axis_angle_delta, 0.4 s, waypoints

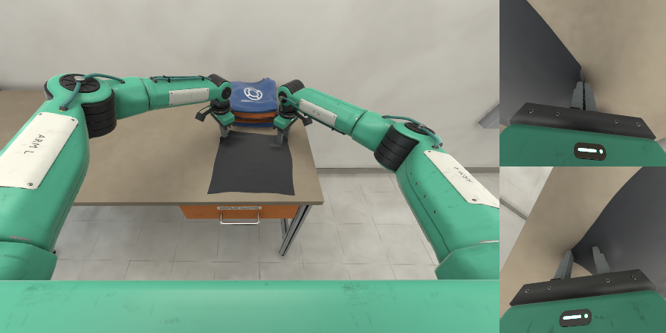R 746 -140 814, 1 0 -100, -77 64 0, 39. L 747 104 835, 4 0 -100, 81 59 3, 2. Base. Head 0 52. Camera 133 0 1407, 61 0 -79, 0 -100 0

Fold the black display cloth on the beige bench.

right position: -0.1 -0.2 1.2; rotation: 0.00 0.08 1.00 7.2
left position: 0.0 0.0 0.1; gripper: 0.0
base: 0.0 0.0 0.0
